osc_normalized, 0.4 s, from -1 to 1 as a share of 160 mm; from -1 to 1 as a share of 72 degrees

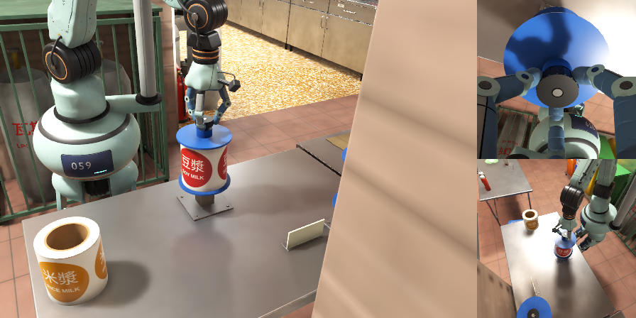R 312 314 256, -1 -1 -100, 6 -100 1, 37, tips 0 -25 146, 24 13 146, -24 13 146. Camera 1162 130 659, -82 27 -51, 29 96 4

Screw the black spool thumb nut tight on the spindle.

[0.001, -0.002, 0.000, -0.005, -0.003, -0.407, 0.37, 0.000, -0.116, 0.037, 0.139, 0.068, 0.052, -0.136, 0.082, 0.054]
